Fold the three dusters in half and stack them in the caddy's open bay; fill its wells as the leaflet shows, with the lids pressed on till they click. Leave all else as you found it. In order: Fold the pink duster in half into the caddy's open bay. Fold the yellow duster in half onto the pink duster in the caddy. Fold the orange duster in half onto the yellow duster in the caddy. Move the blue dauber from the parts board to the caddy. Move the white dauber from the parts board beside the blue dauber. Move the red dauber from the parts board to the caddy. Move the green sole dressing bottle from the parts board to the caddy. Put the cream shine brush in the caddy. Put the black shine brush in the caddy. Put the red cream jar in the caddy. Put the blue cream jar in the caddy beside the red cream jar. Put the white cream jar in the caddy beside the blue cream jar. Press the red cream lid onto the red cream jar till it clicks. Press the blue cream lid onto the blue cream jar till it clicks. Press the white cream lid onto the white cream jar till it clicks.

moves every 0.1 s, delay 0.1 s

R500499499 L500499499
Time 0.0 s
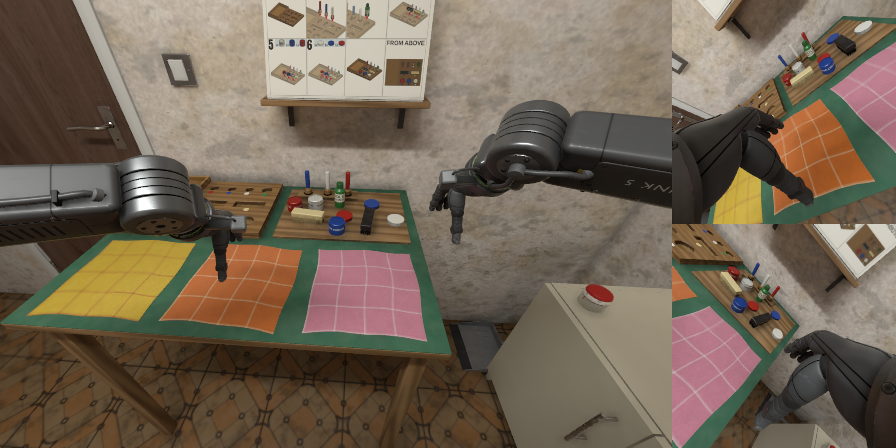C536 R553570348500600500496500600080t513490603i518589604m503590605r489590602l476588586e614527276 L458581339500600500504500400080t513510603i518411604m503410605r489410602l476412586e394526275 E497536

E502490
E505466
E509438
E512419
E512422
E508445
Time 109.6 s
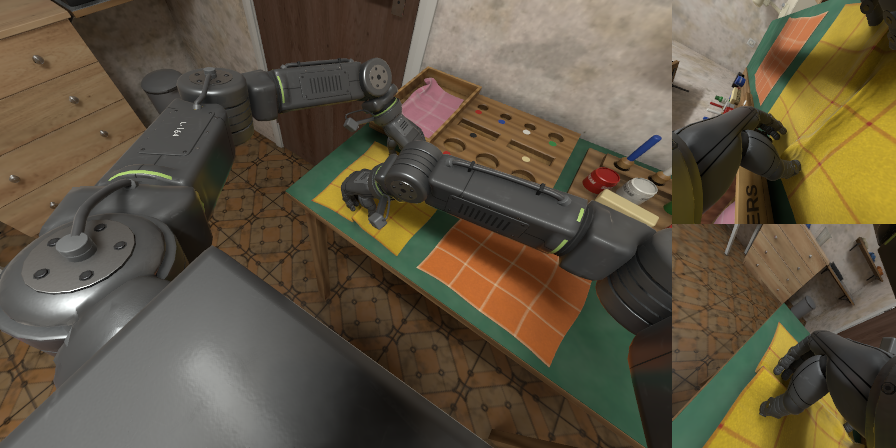C557 R516616336507599507425500566033t512501605i518546605m504548605r490553602l477554592e588563270 L545616369517598513425504566043t514478605i518423605m503422605r489422602l477421590e460561343 E534557

hold
hold
hold
L501502498500500501500
R501501498501500501500 L501502498501500501500
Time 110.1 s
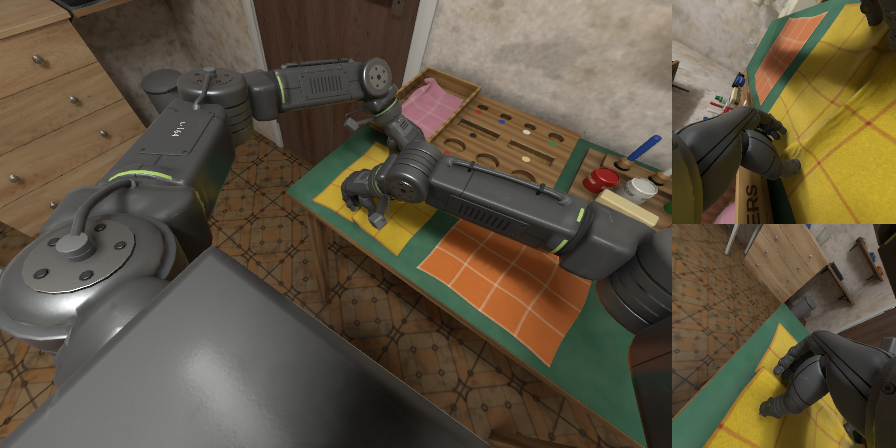C557 R516616336507599507425500566033t512501605i518546605m504548605r490553602l477554592e588563270 L545616369517598513425504566042t514477605i518423605m503422605r489422602l477421590e460561343 E534557

R501501498502500502500 L501502498502500502500
R502502498503499503500 L501501498503500503500
R502502498503499503500 L501501498503500504500
R502501498503499502500 L501501498502500504500
R501502499502500502500 L501502498t502496500
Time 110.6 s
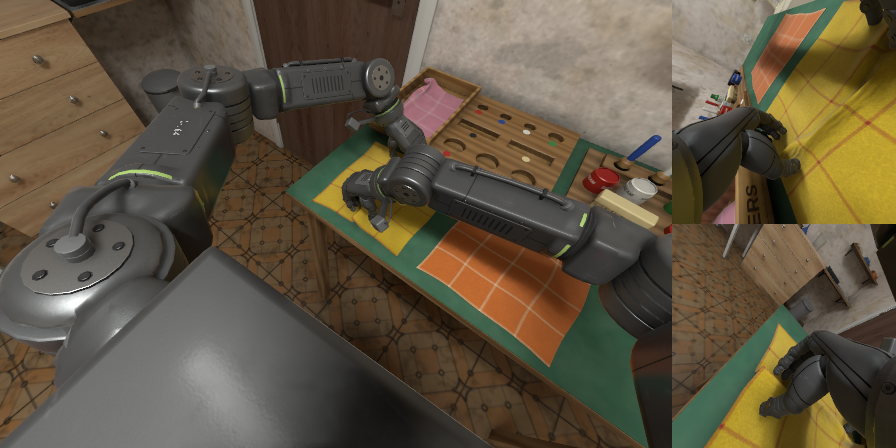C557 R516616336504599510424497565033t513501605i518546605m504548605r490553602l477554592e589565269 L545616370513598516425499566041t514476605i518423605m503422605r489422602l477421590e461560343 E534557

R501502499
L501502499501500501500
Li501498500
L501503499
Li502497500
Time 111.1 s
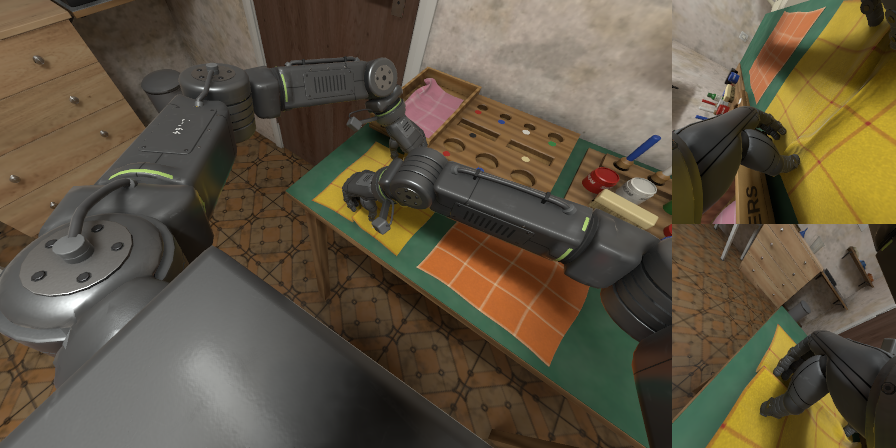C557 R516616336503599511425495565032t512501604i518544604m504548605r490553602l477554592e590565269 L545616370511598517425497566037t516472605i517423605m503422605r489422602l477421590e462560344 E534557

hold
R501501500 L501502499
hold
Li502496499
hold
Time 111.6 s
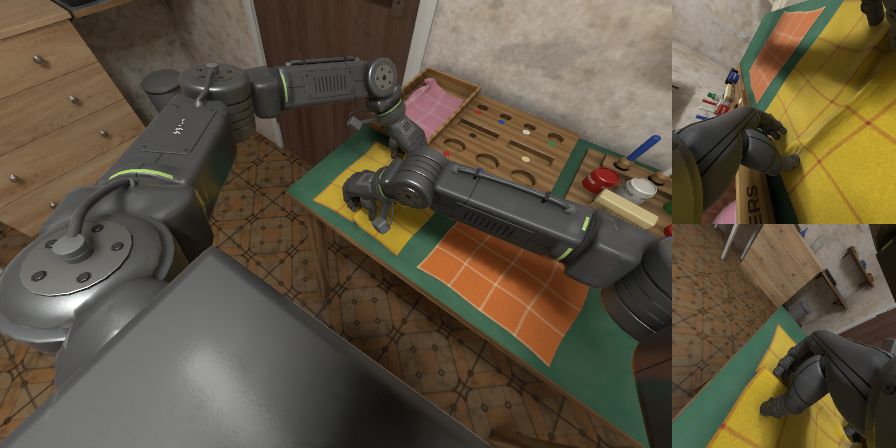C557 R516616336503599511425495565032t512501604i518544604m504548605r490553602l477554592e590565269 L546616370511598517424497565037t516472605i518423606m503422605r489422602l477421590e462560344 E534557

Li501496499
hold
Li500496500
Li500504501m500506500r500506500l500505502
Li500513501m500513501r500515500l498512503
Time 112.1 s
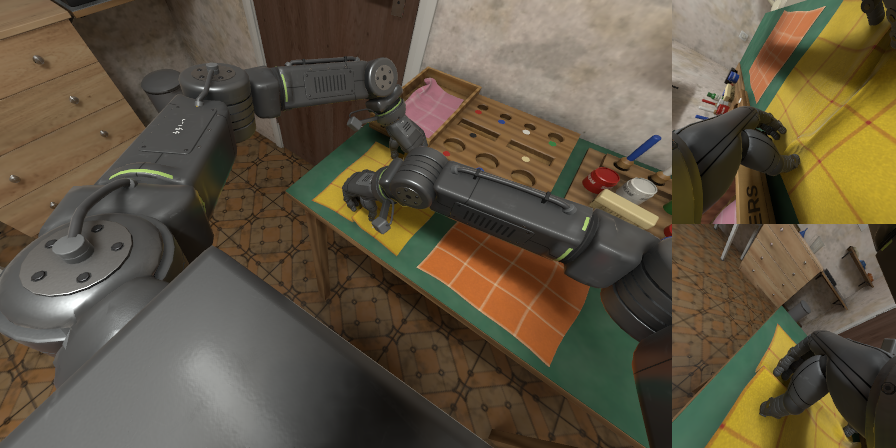C557 R516616336503599511425495565032t512501604i518544604m504548605r490553602l477554592e590565269 L545616370511598517424497566037t516472605i518422605m503422605r489422602l477421590e461560344 E534557

Lm499510502r499514501l498516503
Lm499509502r500512500
Lm500510501r500512500l500509500
Lm500512500r501510499l501507499
Lm501513499l502506499
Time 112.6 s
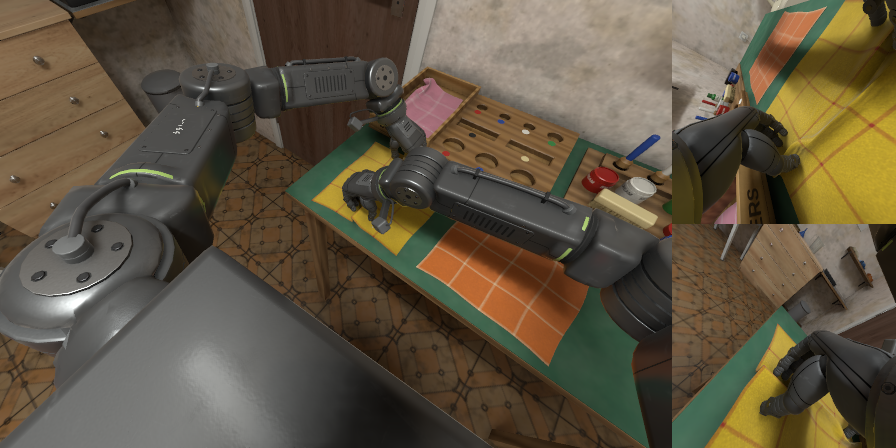C557 R515616336503599511425495565032t512502605i518544604m504548605r490553602l477554592e589565269 L546616369511598517425497566027t516472605i518426606m503438608r489442603l475439593e461560344 E534557

Lm500512498l502505499
hold
hold
hold
Rt502512500
